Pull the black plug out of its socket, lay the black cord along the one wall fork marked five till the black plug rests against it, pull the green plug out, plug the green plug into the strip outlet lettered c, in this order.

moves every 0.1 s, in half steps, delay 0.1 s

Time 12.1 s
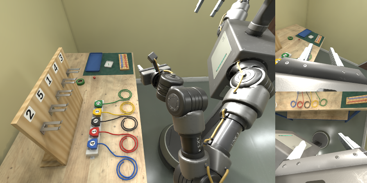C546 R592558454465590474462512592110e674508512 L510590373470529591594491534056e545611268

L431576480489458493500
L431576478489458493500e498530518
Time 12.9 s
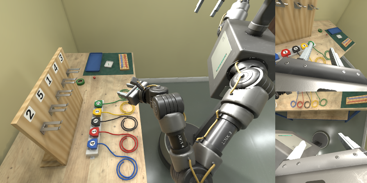C546 R592558454465590474462512592110e674507513 L483622363429544554557491582056e545623275

L439580475493456493500
L439580477493458493500
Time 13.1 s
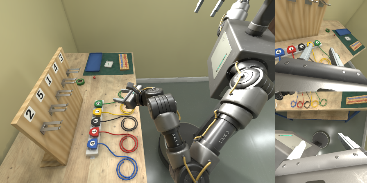C546 R592558454465590474462512592110e674508512 L478628361424547545547491588056e545624276

L441582478491458491500
L443578480491458493500
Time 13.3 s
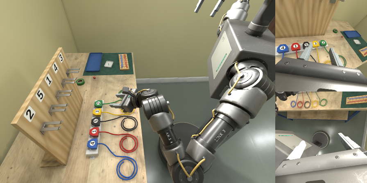C546 R592558454465590474462512592110e674508512 L472635359420550533534492594056e544628280

L444576482491456493500
L446578482491456493500
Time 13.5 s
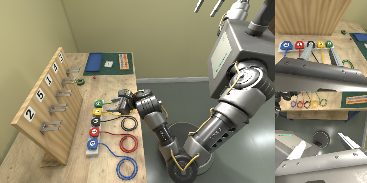C546 R592558454465590474462512592110e674508512 L467643357417553520521495598056e543632285

L450574482493458493500e492518533
L460562484493466495500e488502519
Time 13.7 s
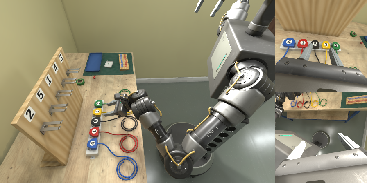C546 R592558454465590474462512592110e674508512 L461651355417555507506497600056e542636290

L470544487496474496500e483490512
L483522494498486498500
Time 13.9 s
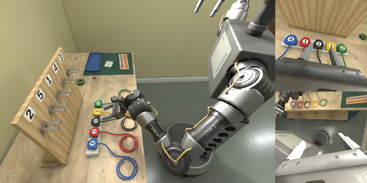C546 R592558454465590474462512592110e674508512 L458656353418557496495499600056e541637292

L494508499500494500500
hold
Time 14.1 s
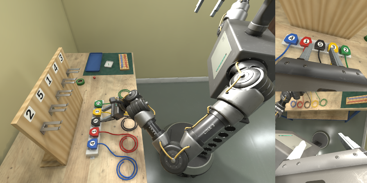C546 R592558454465590474462512592110e674507512 L456658352419558492491500600056e540636293

hold
hold
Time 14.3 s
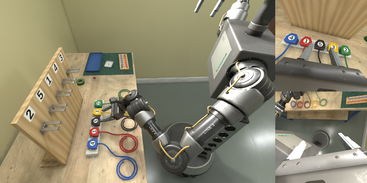C546 R592558454465590474462512592110e674507512 L456658353418557492491500600056e540635293

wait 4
L492524501500502500500
L484550500
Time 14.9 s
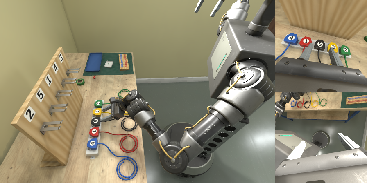C546 R592558454465590474462512592110e674507512 L456658353418557493491500600056e540635293

L473558495
L467550494
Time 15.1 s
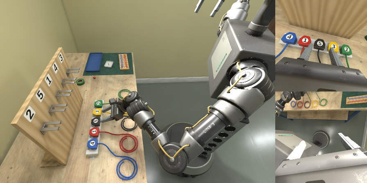C546 R592558454465590474462512592110e674507512 L455663353418557493491500600056e537631291

L465534496
L467526496
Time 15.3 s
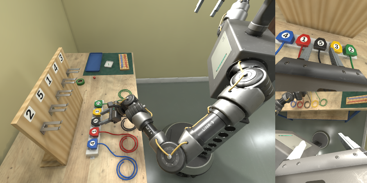C546 R592558454465590474462512592110e674508512 L452668352418557493491500600056e535628290

L470520497
L475518497
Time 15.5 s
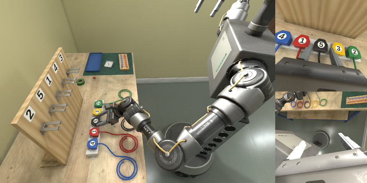C546 R592558454465590474462512592110e674507512 L449670352418557493491500600056e534627291

L484510500
hold
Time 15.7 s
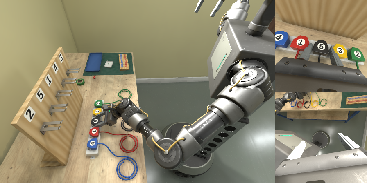C546 R592558454465590474462512592110e674507512 L446672352418557493491500600056e533627292

hold
L502500500500500500480
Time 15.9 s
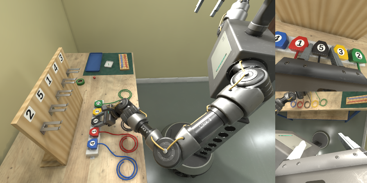C546 R592558454465590474462512592110e674507512 L445673352418557493491500600056e533627293

hold
hold
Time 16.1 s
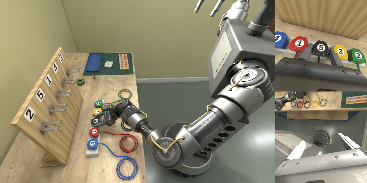C546 R592558454465590474462512592110e674507512 L445673352418557493492500600056e533627293

hold
L500500504
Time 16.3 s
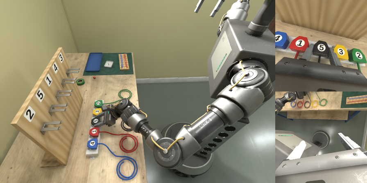C546 R592558454465590474462512592110e673507512 L445673351418557493491500600049e533627293

L500500504500502500500
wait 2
L500488504500502502500
L500474504498502504500
L500462504499502506500
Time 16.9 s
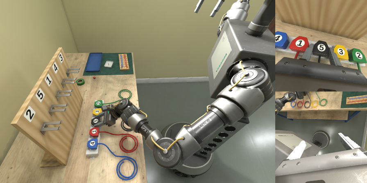C546 R592558454465590474462512592110e673508512 L445673351418557493491500600049e533627293

L500448504501500508500
L500432502502500514500
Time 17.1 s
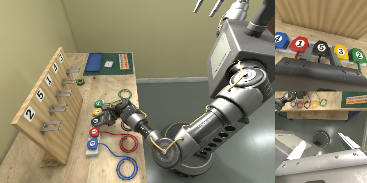C546 R591558454466590474462512592110e674508512 L445673351419558493492501600049e533627293

L500418502502500520500
L498408500501502528500
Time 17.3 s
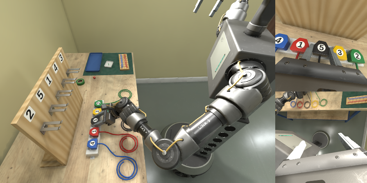C546 R591558454466590474462512592110e673508512 L445669351418557493492501600049e533626292

L494412497497502530500
L490404487498504534500
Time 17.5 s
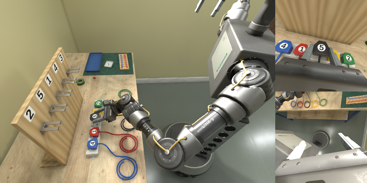C546 R593558455465590474462512592110e674507512 L446660352413549493492500600049e532621290

L496404480500508538500
L503402472501510540500
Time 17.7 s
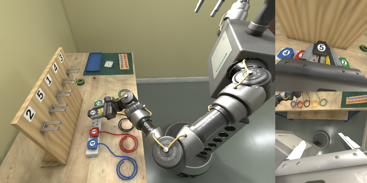C546 R592558454465590474462512592110e674507512 L444651351408539494493500600049e530614287

L505402471501510540500
L503402470501510540500
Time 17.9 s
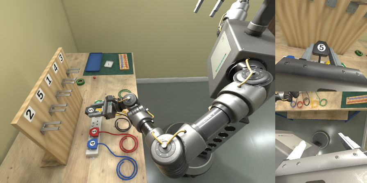C546 R592558454465590474462512592110e673507512 L445639348403524498498499600049e528602283

L499406470500508538500
L498410468499504540500
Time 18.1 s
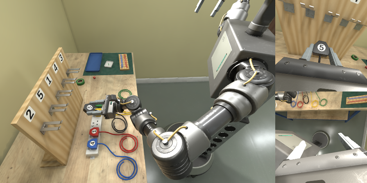C546 R592558454465590474462512592110e674507512 L445632346401514501501499600049e528600283

L499414470499500540500
L501422470499496542500e503530508
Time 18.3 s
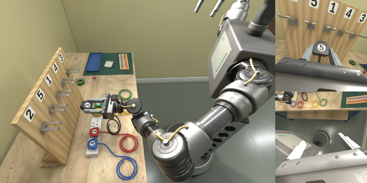C546 R592558454465590474462512592110e673508512 L445621342400499503503500600049e528600282

L501428470501492542500e505540509
L501436470500490540500e509552511
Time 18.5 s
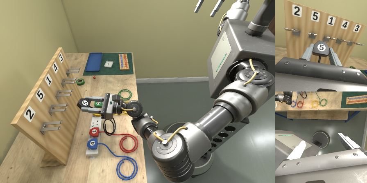C546 R592558454465590474462512592110e673508512 L445615340401489502502500600049e528601282

L501440470500488538500e515562510
L501448472500488536500e517564510
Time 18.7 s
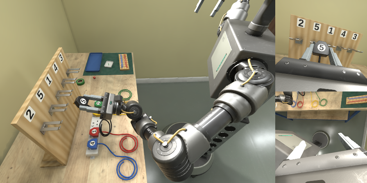C546 R592558454465590474462512592110e674507512 L445609337403475499499500600049e529606283

L503456475499490530500e515554510
L502472484500494520500e509532509
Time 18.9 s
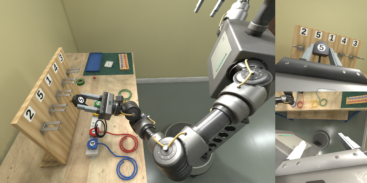C546 R592558454465590474462512592110e674508512 L445603334407464495495500600049e531612284

hold
hold
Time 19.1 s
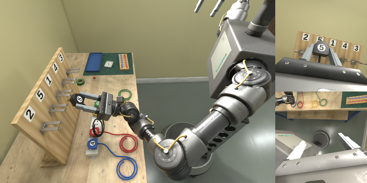C546 R592558454465590474462512592110e674508512 L446600332410457493492500600049e532615284

hold
hold
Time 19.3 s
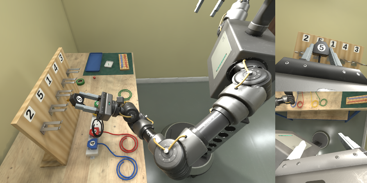C546 R592558454465590474462512592110e674507512 L446600332411456493492500600049e532616285

hold
hold
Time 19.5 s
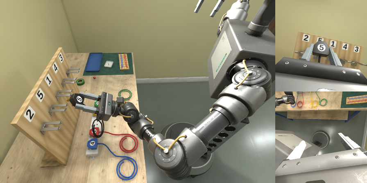C546 R592558454465590474462512592110e674507512 L446600332411456493492500600049e532616285

L502498500
hold
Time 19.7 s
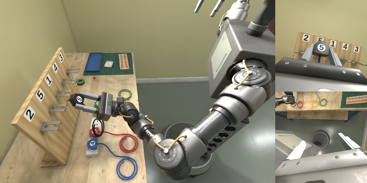C546 R592558454465590474462512592110e673507512 L446600332411456493492500600049e532616285

hold
hold
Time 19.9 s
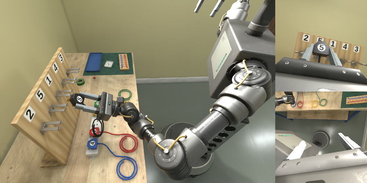C546 R592558454465590474462512592110e673507512 L446600332410456493492500600049e532616284

hold
hold
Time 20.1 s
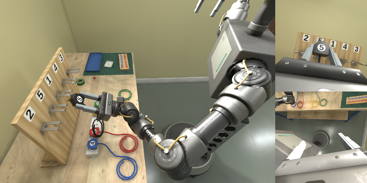C546 R592558454465590474462512592110e674507512 L446600332410456493492500600049e532616284

L482500500500498514500e496520521
L464500498497498528500e495540541
L447504498496500539500e491556563
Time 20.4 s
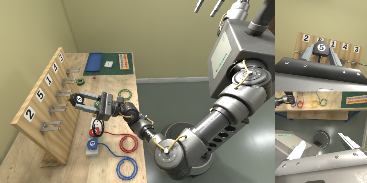C546 R592558454465590474462512592110e674507512 L444600332413451493492500600049e531619288

L445504496496500539500e490558576
L451506495499500526500e492548569
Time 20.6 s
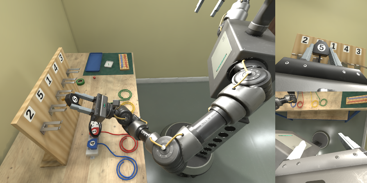C546 R592558454465590474462512592110e674507512 L440600331418443493492500600049e531622291

L461504496499500512500e494534553
L467500496500500504500e496520537
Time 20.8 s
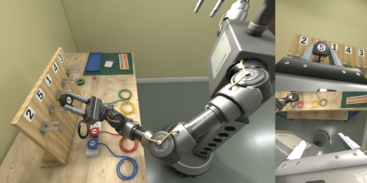C546 R592558454465590474462512592110e674508512 L435601331425434494492500600049e530627299

L470500497
L472504497
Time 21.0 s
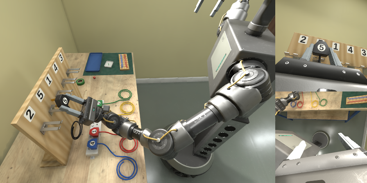C546 R592558454465590474462512592110e674507512 L431601330426433494492500600049e530629303

L476510499
L486514500
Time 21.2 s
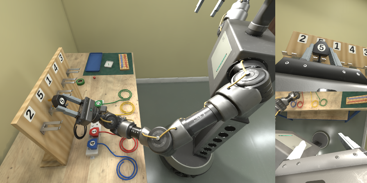C546 R592558454465590474462512592110e674508512 L429601330426433494492500600049e529630305

L496516500
L502510500
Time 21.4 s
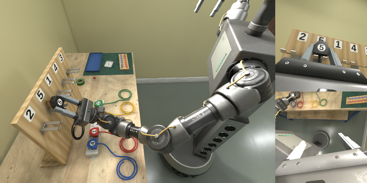C546 R592558454465590474462512592110e674508512 L427603330426433494492500600049e528630308

hold
hold
